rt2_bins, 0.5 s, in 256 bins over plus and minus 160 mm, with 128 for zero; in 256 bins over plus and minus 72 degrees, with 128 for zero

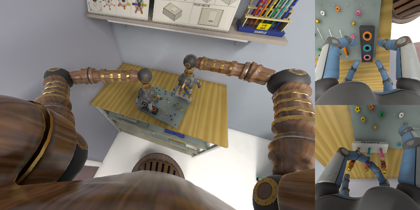R 703 -105 953, 6 -13 -99, 90 44 0, 10, tips 0 -14 163, 116 0 177, 0 15 163, -116 0 177. L 529 168 936, 0 0 -100, -89 -45 0, 87, tips 0 54 179, 53 0 178, 0 -53 179, -53 0 179. Base. Camera 107 14 1618, 53 10 -84, 19 -98 0

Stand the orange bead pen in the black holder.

0 128 128 128 128 128 128 223 128 122 128 146 128 118 128 133 128 110 128 118 128 128 128 128 128 128 141 128 128 128 128 128 128 128 128 128 128 128 128 128 128 128
